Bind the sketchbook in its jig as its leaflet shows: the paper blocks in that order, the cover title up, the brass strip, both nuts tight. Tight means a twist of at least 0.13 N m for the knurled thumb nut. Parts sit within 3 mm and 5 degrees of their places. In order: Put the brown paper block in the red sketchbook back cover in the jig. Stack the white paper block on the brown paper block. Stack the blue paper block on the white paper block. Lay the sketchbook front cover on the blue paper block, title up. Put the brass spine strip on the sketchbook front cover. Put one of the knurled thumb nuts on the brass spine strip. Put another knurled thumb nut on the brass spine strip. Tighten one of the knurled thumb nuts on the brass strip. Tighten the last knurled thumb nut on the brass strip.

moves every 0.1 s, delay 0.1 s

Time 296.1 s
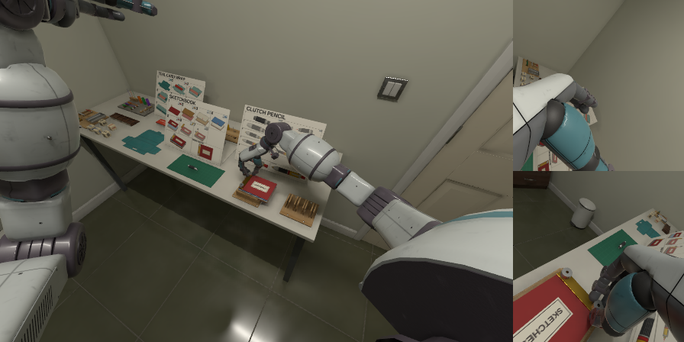C545 R491665409501600498403502523009t522543652i534572654m508572654e592620325 L429513387558530575580495440119t521514652i530370654m506370654e391599288 E478546

R499499499502548500500t501507498i499497499m500496498
R499499499501549500500t501505498e479530472
R499499499501550500500t501506498
R499500499502551499500t501507498i499496499
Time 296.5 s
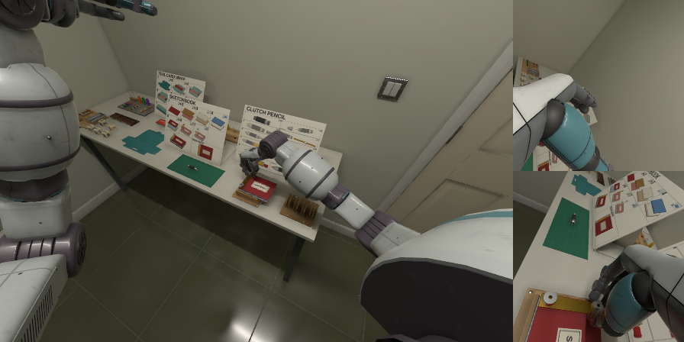C545 R491665409500600498439501579010t522542653i534572654m509573654e589633313 L429513387558530575580495440119t521514652i530370654m506370654e391599288 E478546

R498500499502551498500t501509498m500495498
R498499500501552498500t501510497i499495498m500494498
R498499500501552498500
R498499500501551498500t501509497e437506501
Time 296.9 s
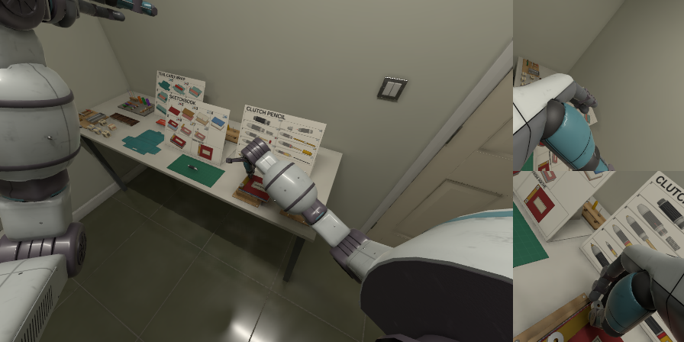C545 R491666409498600499505501600010t522542652i534572654m509572654e569643305 L429513387558530576580495440119t521514652i530370654m506370654e391600288 E478546

R498499500501550498500t501509498m500495498e444497510
R498499500500537498500
R499499500500518498500
R500499500500505498500
